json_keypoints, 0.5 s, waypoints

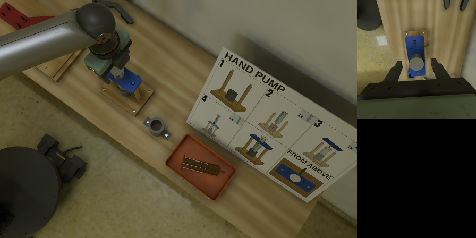R 577 -305 197, 0 0 -100, 100 1 0, 70. Camera 399 -632 1027, 19 14 -97, 59 -81 0
{"arm": {"points": [577.2, -305.1, 316.9, 531.8, -305.5, 197.0, 622.3, -304.8, 196.9]}}

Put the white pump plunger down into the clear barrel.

{"arm": {"points": [536.5, -305.3, 376.3, 490.9, -305.7, 256.4, 581.3, -305.2, 256.1]}}
